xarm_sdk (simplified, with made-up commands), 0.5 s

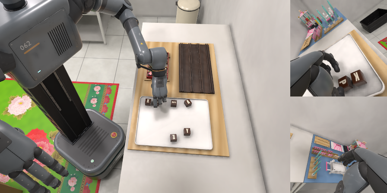R 461 -258 455, 1 -1 -100, 100 0 1, 96, tips 17 -13 122, 29 106 123, 6 107 125, -18 107 121. L 450 231 50, 0 1 -100, -64 76 1, 21, tips 17 -20 108, 26 -72 109, 6 -43 74, -13 -41 66. Camera 731 -229 890, -34 44 -83, 82 57 -3
right.set_servo_cartesian([461.5, -257.7, 455.5, 179.6, 0.4, 90.1])
right.set_gripper_position(850)
right.move_thumb(16.8, -12.7, 121.9)
right.move_index(29.1, 106.0, 123.5)
right.move_middle(5.6, 107.0, 124.6)
right.move_ring(-18.0, 106.8, 121.1)
left.set_servo_cartesian([449.6, 231.1, 50.0, 179.6, 0.5, -139.9])
left.set_gripper_position(186)
left.move_thumb(17.0, -20.3, 107.6)
left.move_index(26.3, -72.3, 108.9)
left.move_middle(5.6, -43.4, 74.3)
left.move_ring(-13.2, -40.7, 66.4)

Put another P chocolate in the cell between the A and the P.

right.set_servo_cartesian([461.3, -258.6, 455.3, 179.7, 0.2, 89.9])
left.set_servo_cartesian([448.4, 229.3, 35.2, 179.3, 0.6, -139.3])
left.set_gripper_position(190)
left.move_thumb(17.0, -20.4, 107.5)
left.move_index(26.6, -72.3, 108.9)
left.move_middle(5.6, -43.4, 74.4)
left.move_ring(-13.2, -40.7, 66.5)
